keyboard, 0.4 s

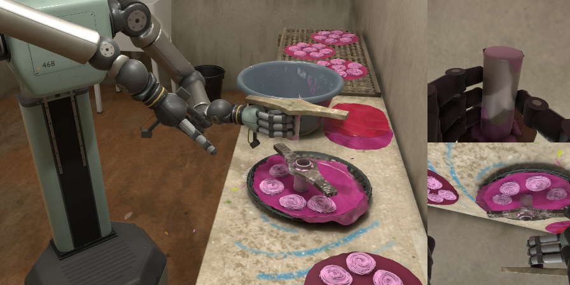R -35 547 982, 69 72 4, -21 15 97, 126, tips 0 -75 145, 23 74 147, 0 74 147, -23 74 147. L 204 583 1129, 85 -10 -51, 52 6 85, 26, tips 0 22 144, 23 -21 146, 0 -21 146, -23 -21 146. Camera 798, -1 49 87, 100 2 0

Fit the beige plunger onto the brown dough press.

R> d66 f54 s3 k8 q21 l13 L> d24 f31 s18 i2 e1 l1 x15
